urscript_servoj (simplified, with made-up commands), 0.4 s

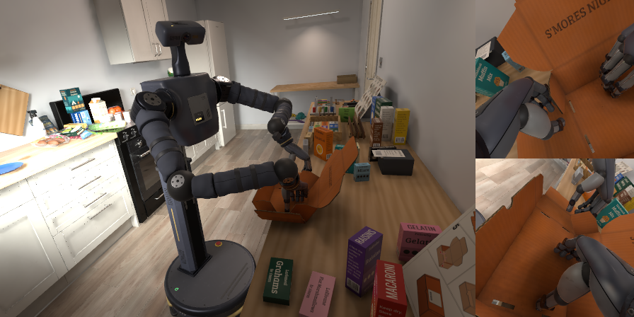R joints 47 24 -47 75 82 -80 -66, 541 -85 876, 1 2 -100, -14 99 2, 90, tips 15 -6 124, 21 99 125, 4 98 125, -13 99 122, -28 99 105. L joints 63 36 -83 113 34 -82 97, 507 81 911, -4 -20 -98, -96 -25 9, 21, tips 15 -31 124, 21 -70 125, 4 -64 125, -12 -62 122, -28 -64 109. Torso joints 744. Base. Camera 842 -834 1401, -52 77 -38, 85 52 -10
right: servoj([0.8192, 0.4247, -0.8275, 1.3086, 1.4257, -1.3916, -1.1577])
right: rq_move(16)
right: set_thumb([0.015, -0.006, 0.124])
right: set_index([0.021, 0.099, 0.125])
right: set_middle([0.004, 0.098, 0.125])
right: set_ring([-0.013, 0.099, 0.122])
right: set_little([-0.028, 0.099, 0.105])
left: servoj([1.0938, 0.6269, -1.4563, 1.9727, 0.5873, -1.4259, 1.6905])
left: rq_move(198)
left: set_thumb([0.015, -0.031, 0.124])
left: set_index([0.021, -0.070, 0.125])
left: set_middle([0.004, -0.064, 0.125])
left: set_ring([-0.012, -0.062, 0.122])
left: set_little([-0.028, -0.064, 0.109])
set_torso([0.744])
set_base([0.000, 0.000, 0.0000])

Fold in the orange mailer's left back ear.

right: servoj([0.8115, 0.4165, -0.8350, 1.2787, 1.4224, -1.3868, -1.1753])
right: rq_move(56)
right: set_thumb([0.015, -0.001, 0.125])
right: set_middle([0.004, 0.101, 0.126])
left: servoj([1.0827, 0.3914, -1.5844, 1.8638, 0.2542, -1.6119, 1.8505])
left: rq_move(255)
left: set_thumb([0.017, -0.055, 0.115])
left: set_index([0.020, -0.055, 0.121])
left: set_middle([0.004, -0.057, 0.122])
left: set_ring([-0.012, -0.061, 0.122])
left: set_little([-0.028, -0.063, 0.109])
set_base([0.000, 0.000, -0.0005])
